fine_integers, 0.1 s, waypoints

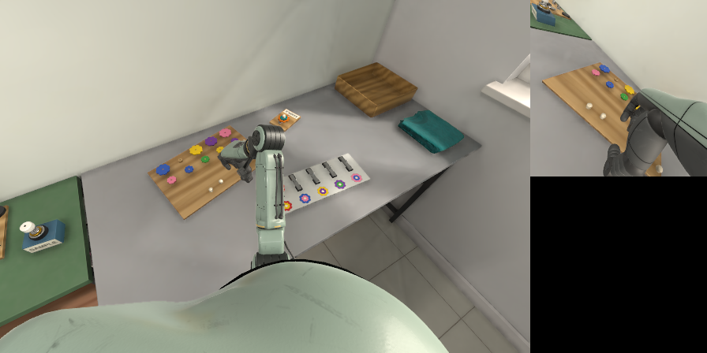R 511 327 67, -4 1 -100, 26 96 0, 33, tips 21 21 132, 21 92 134, 8 53 89, -13 48 79. Base. Head 24 54. Camera 97 30 741, 54 24 -81, 41 -91 0
51135,32740,6738,-4136,-30772,-8,3250,2119,2059,13159,2106,9186,13366,797,5253,8947,-1330,4841,7938,0,0,0,4200,9438

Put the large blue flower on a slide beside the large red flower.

48988,41914,6336,-3863,-30880,-47,3230,2112,2051,13166,2080,9177,13367,798,5209,8885,-1331,4871,7830,28,-1,2,4096,9416
